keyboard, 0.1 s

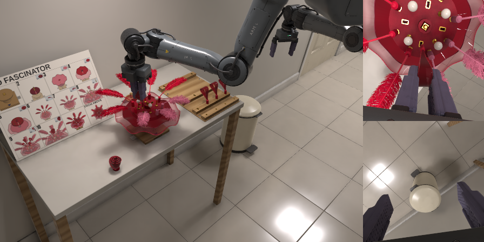R 544 741 1474, 0 100 0, -97 0 -23, 94. L -117 685 976, 8 100 -4, 90 -9 -42, 19. Base. Camera 1703, 3 63 77, 100 -5 0

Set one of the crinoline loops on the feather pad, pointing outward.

L> a1 f8 s1 l1 x2
